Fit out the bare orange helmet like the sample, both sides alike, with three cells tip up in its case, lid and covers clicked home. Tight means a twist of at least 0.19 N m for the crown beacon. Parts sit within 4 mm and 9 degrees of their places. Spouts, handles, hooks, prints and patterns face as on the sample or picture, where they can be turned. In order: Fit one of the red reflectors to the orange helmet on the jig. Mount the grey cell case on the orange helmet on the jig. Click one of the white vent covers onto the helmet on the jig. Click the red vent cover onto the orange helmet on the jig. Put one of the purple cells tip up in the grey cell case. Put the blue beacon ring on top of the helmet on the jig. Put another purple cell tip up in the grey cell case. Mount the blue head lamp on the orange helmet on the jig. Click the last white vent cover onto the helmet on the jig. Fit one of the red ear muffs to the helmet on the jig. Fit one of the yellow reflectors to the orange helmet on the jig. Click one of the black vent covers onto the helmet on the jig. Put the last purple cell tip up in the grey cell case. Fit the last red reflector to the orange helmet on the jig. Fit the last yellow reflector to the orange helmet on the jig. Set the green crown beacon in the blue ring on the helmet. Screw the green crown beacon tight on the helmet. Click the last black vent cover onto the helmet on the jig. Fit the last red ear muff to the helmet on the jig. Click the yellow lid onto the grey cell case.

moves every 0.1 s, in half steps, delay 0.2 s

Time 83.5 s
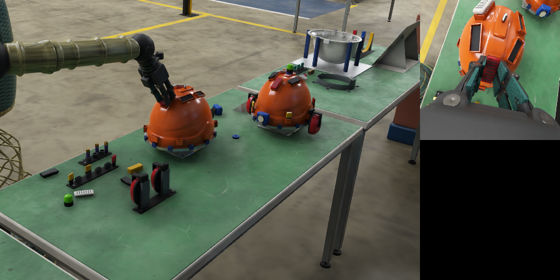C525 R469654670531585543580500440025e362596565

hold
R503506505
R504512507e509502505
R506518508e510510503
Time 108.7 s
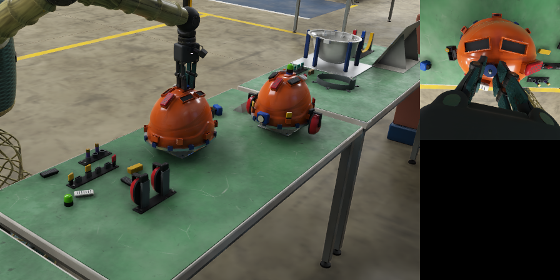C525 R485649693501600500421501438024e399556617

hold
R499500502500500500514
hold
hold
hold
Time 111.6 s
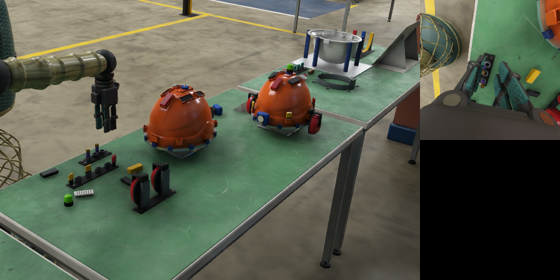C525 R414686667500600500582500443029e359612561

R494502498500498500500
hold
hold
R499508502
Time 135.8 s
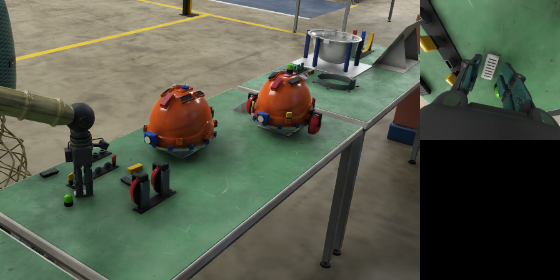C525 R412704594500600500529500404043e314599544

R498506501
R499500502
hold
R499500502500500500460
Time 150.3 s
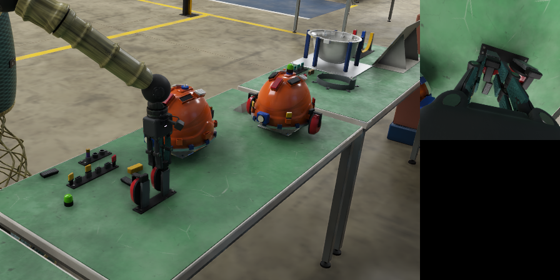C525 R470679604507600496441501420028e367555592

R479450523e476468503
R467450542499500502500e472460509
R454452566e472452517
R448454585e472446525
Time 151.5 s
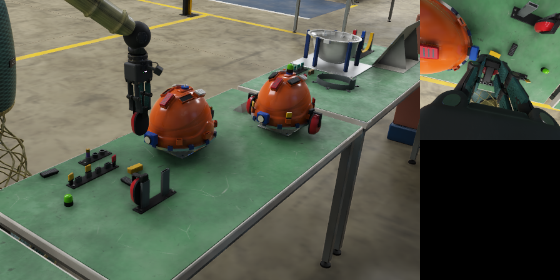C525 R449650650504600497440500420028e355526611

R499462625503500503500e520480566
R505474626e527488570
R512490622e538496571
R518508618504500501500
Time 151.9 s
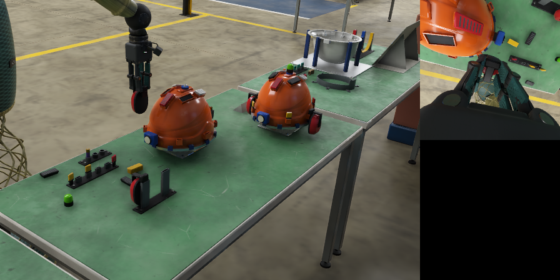C525 R447642676502600498440500420028e359522626

R522530611
R523550600503500503500
R521566577e558538559
R515578554e554542543
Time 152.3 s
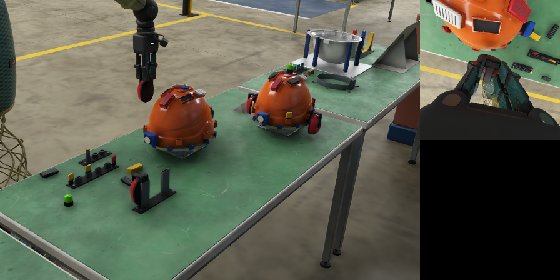C525 R451645701501600499440500420028e370524643

R509584528e545538530
R503582511e539536522
R501572504e532532513
R500558500
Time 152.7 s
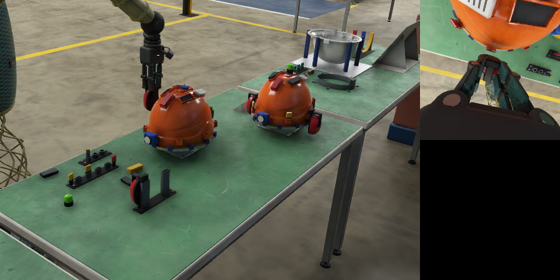C525 R453662711500600500440500420028e380533650

R500538500
R500522500
hold
hold
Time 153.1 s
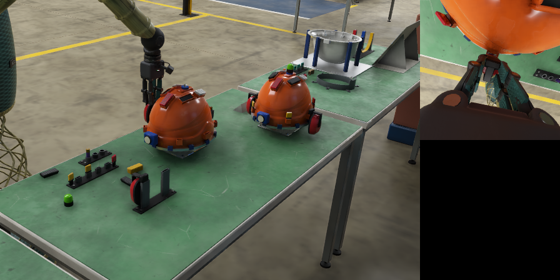C525 R454673711500600500441500420028e384537653

hold
R498506499
R498512499501500498500
R500514500
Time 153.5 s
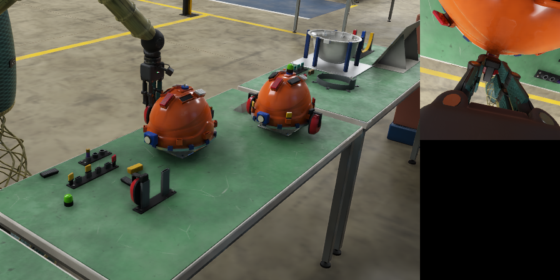C525 R453674711500600500441500420028e384537653

R500514500
R500516500
R500514500
R500508500
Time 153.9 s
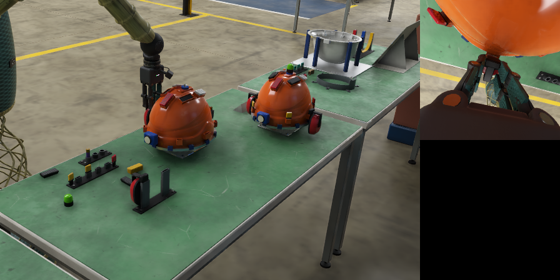C525 R454677711501600500441501420028e385538654

hold
hold
R500512500
R500518500
R500528500
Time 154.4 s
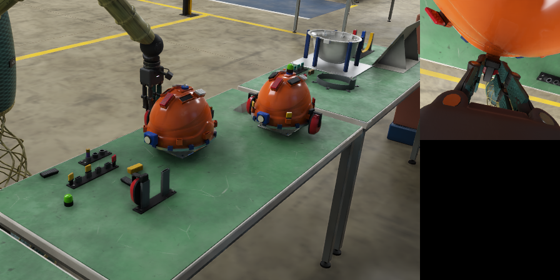C525 R454678711502600500440501420028e385538655

R500538500e520526497
R500542500e520528495
R500544500e520528495
Re519528493
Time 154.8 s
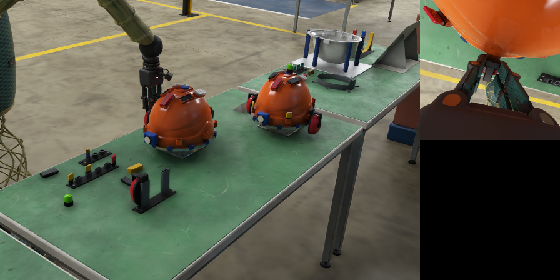C525 R454679711503600499440501420028e386539656

R501540498
hold
hold
R499528498508498502500
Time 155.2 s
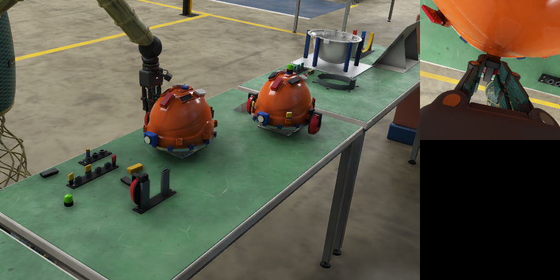C525 R454680711504600499440501420028e386539656

R499520498510498501500
R500518500500500508500
R503518503490500514500
R501520502498500506500
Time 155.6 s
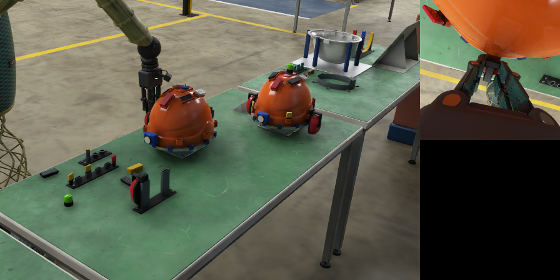C525 R453680711505600502441505419028e386539654

R496520499511500497500
R495520496506500502500
R498520499493500510500
R499522502496500505500
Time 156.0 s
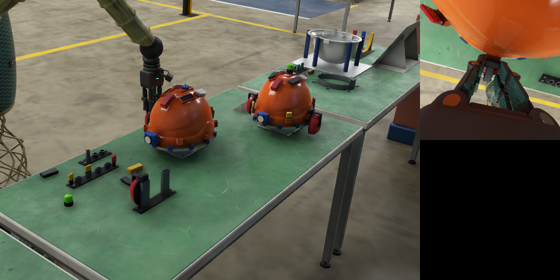C525 R454680711504600502441504420028e386539654

R498522499509498498500
R497522497505498504500
R500522500495500511500
R499524502498500506500
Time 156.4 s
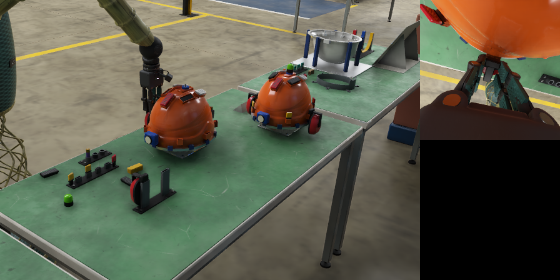C525 R454680711504600501441504419028e386539655

R498524501509500496500
R496524499504500501500e513518485
R500524500495500511500e521526506
R499524502500500508500e516520496
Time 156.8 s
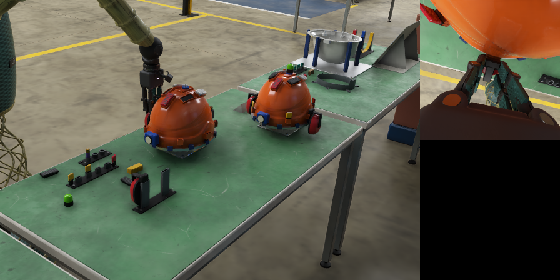C525 R454680711505600501441504419028e386539655

R496524499509500498500e505512474
R497524497506498502500e512518487
R500526500495500511500e519524512
R499526502498500508500e515520500
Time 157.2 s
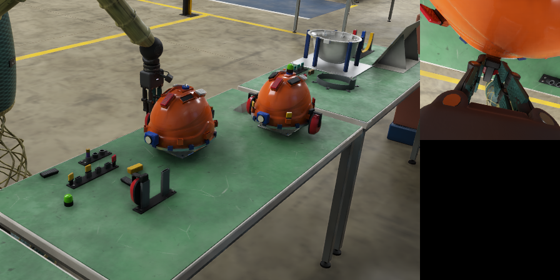C525 R454681711505600501441504419028e386539655

R496526501511500497500
R497526497511498499500
R498524499500498506500
R499524502495500509500
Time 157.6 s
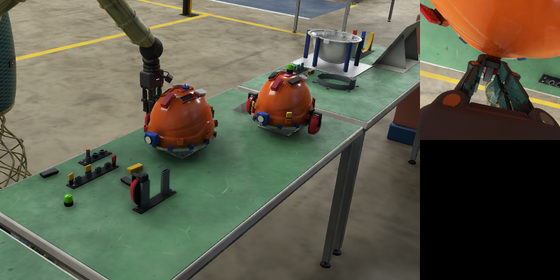C525 R454681711505600502441505420028e386539654

hold
R498522499
hold
hold
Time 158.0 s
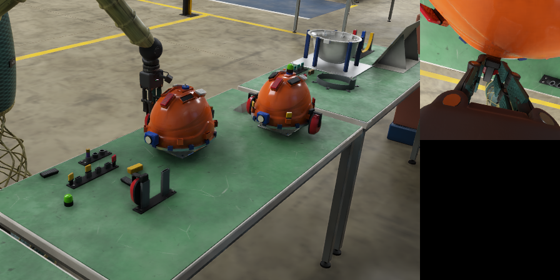C525 R454681711503600500441502419028e387540656

R498520499506500502500
R499516498508498500500
R500516500500498506500
R501518502490500512500
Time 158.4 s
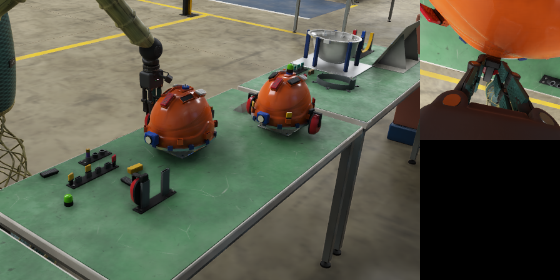C525 R454681711504600501441503419028e386540654

R501518502496500505500
R498518499509500496500
R499518498504500499500
R500518500493500508500
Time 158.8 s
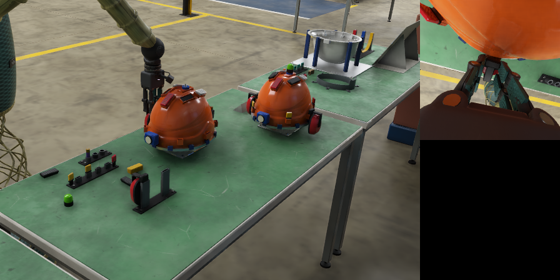C525 R454681711502600499441500419028e387540655

R501520502498500506500
R498518499509498496500e505512468
R497518495509498496500
R499516498501500504500
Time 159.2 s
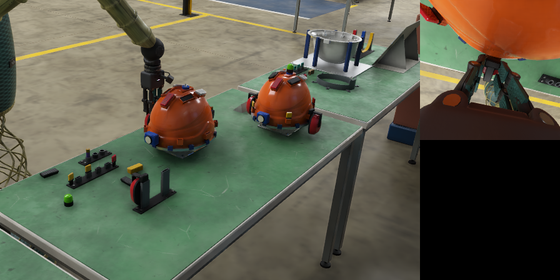C525 R454682711502600499441501419028e387540655

R501516504
R501516504498500506500
hold
hold
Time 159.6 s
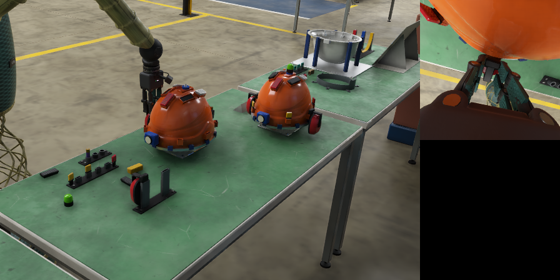C525 R454682711503600501441502419028e387540655

R498508499499500502500
R500500500500500500511
hold
hold
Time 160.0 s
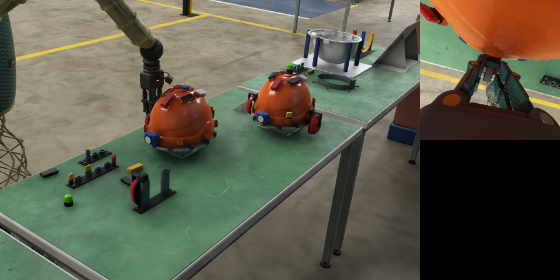C525 R454682711503600500441502419028e387540655

hold
R499498502
R499492502
R498484499
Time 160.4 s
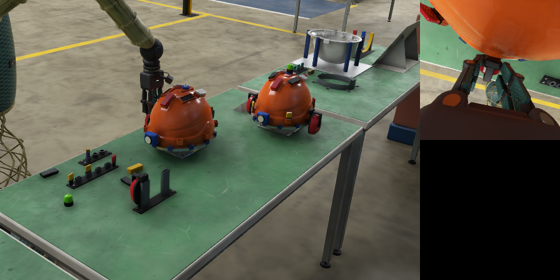C525 R454682711503600500441502419039e387540655

R495472496
R488462492
R473462480500498500500
R453468461500496500500e460464457
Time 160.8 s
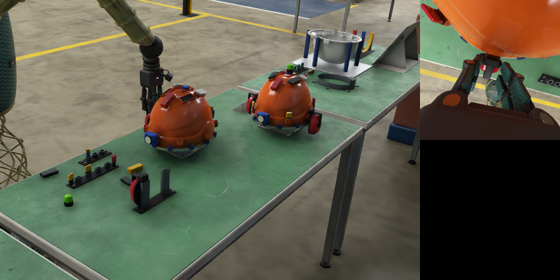C525 R453677711503600500441502419039e384536653

R430484440500494500500e454464445
R416498424499494502500e451466440
R409510411499494502500e451470438
R412518408499492502500e452476436
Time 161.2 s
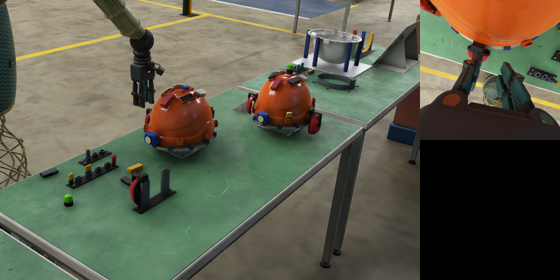C525 R441672700503600501444502417039e374528643

R416522403499492502500e454482437
R419522397499492502500e453486434
R424522395498492501500e454490430
R428522389498492501500e452496428
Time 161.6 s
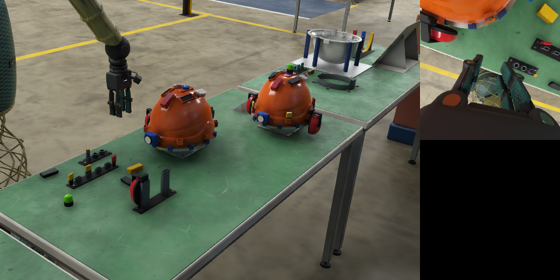C525 R423676680502600501448502414039e363524628

R437522386499492502500e449500425
R442522383499492504500e448506422
R449520381498492501500e446512422
R456520379498492501500e442516419
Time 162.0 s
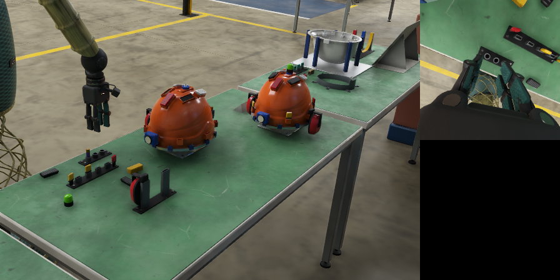C525 R408680656502600501454502411039e352524611

R462520374498492501500e441522416
R467522376498492501500e440526420
R473522384498494501500e445528430
R481520401498494501500e454526443
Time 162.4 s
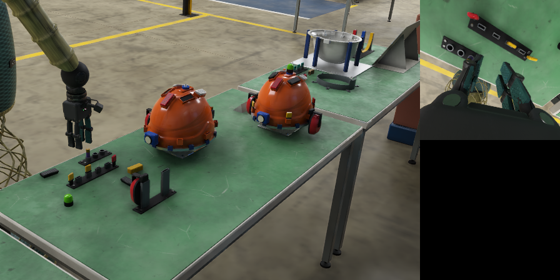C525 R399685629501600501459501409039e338529592

R490512428e471518464
R494508455e485510481
R500504477e497504495
Re503500503
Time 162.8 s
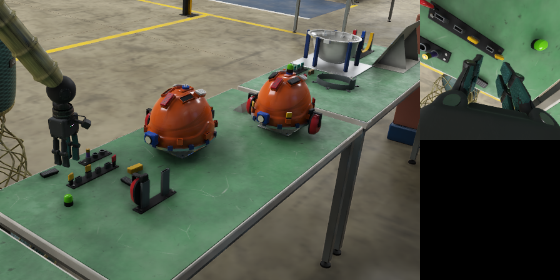C525 R395689611501600501463501407039e330534582

hold
hold
R499506502
R499518502498500499500
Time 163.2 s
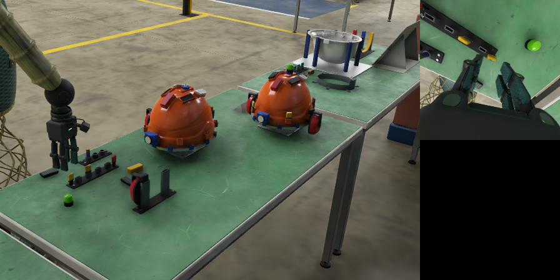C525 R395689609500600500463500407039e330534582

R502528501e529510506
R502534501e531516501
R500532500
R498528501
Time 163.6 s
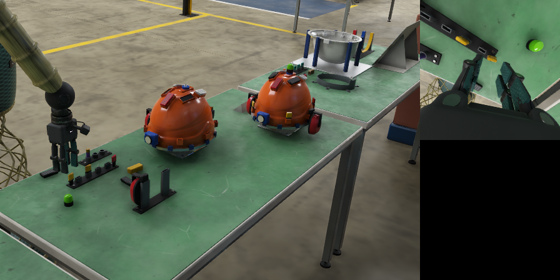C525 R395694609500600499463500407039e336536583

R499516502
R499508502
hold
hold
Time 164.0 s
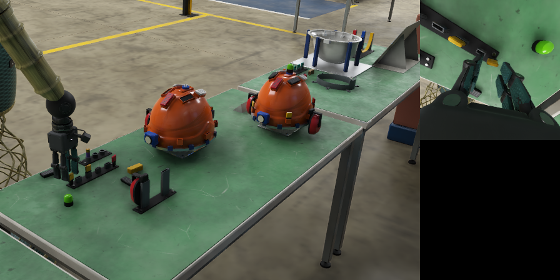C525 R395699609501600499463500407039e340537584

R500500500500500500461
hold
hold
hold
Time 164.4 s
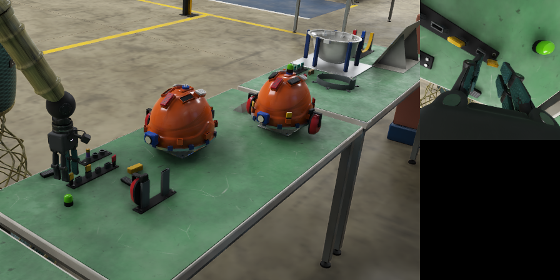C525 R395699609501600499463500407027e340538584

hold
hold
R499494502
R499486502
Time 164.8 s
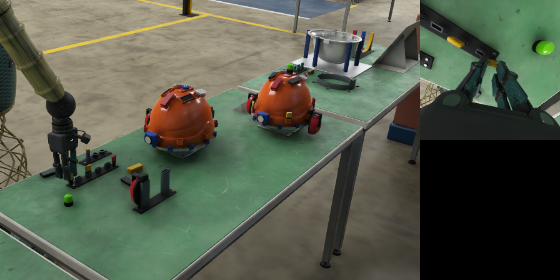C525 R395699609501600499463500407021e340538584

R499476502
R499468502
R503462505e465488492
R507454510500498500500e463488491
